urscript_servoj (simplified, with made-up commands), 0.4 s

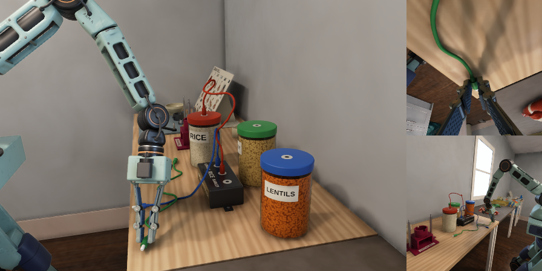R joints -14 49 -22 111 -22 34 -54, 435 -159 31, -17 -46 -87, 94 -33 0, 14. Torso joints 383. Base. Camera 456 -828 487, 18 93 -32, 98 -20 -4
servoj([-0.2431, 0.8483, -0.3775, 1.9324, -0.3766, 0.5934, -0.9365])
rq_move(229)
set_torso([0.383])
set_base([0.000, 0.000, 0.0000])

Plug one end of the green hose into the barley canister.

servoj([-0.1578, 0.6742, -0.3378, 1.9481, -0.3211, 0.5630, -0.9808])
rq_move(255)
